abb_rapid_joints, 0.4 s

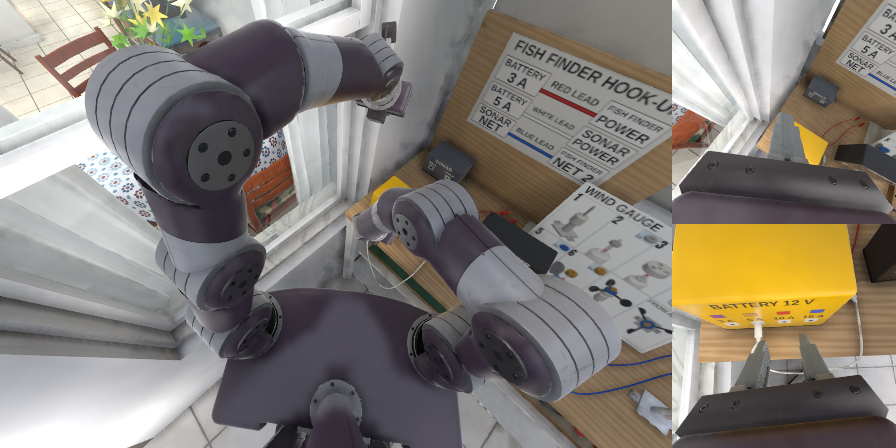R joints -33 0 85 73 106 -34 134, 405 -110 86, 43 -36 -83, -56 -83 7, 42. L joints -31 17 -10 106 -23 27 -149, 516 -44 444, 66 -20 -73, -28 -96 1, 0. Torso joints 748. Base. Camera 7 8 807, 49 6 -87, 12 -99 0
T_ROB_R: MoveAbsJ [-32.8,0.1,85.0,73.2,105.6,-34.0,133.7], vmax, fine, tool0;
T_ROB_R: g_MoveTo 42.3;
T_ROB_L: MoveAbsJ [-31.4,16.6,-10.0,105.8,-22.5,26.8,-148.5], vmax, fine, tool0;
T_ROB_L: g_MoveTo 0.0;
Set_torso [748.3];
Set_base [0.0,0.0,0.0];

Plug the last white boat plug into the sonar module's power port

T_ROB_R: MoveAbsJ [-22.4,-7.4,85.6,93.5,77.5,-28.8,138.4], vmax, fine, tool0;
T_ROB_L: MoveAbsJ [-31.4,16.5,-9.5,105.9,-23.0,26.4,-148.0], vmax, fine, tool0;
Set_torso [750.6];
